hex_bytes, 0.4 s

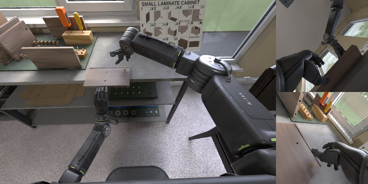R -76 407 514, 0 100 0, -37 0 93, 33, tips 51 48 93, 22 96 100, 5 91 108, -10 42 87, -18 33 66. L -167 474 375, -4 -15 99, -13 98 14, 37, tips 12 -15 105, 18 -64 105, 3 -64 105, -10 -64 102, -23 -66 91. Base. Head -2 52. Camera 1221, 0 79 61, 100 0 0

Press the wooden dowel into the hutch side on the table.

800800800800800800B9B7A98E57287EE8047FF7F98A777C801A2673D778A747978008008008008008008C3800800800800800800800800800800800800800800800800800800800800
